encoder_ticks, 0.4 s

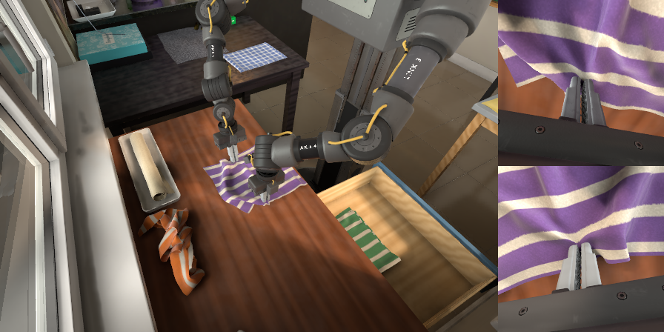R joints 62 8 -117 68 -39 -7 59, 475 -53 816, 1 24 -97, 100 0 1, 4. L joints 46 18 -76 67 -68 -37 36, 469 162 814, 1 0 -100, -100 0 -1, 4. Torso joints 940. Camera 783 602 1606, -32 -57 -76, -86 51 -1
2759,2143,717,2816,1602,1963,2716,4,2566,2254,1178,2811,1279,1632,2461,4,940

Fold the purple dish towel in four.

2757,2144,718,2810,1603,1972,2712,0,2566,2250,1176,2799,1280,1635,2456,0,939
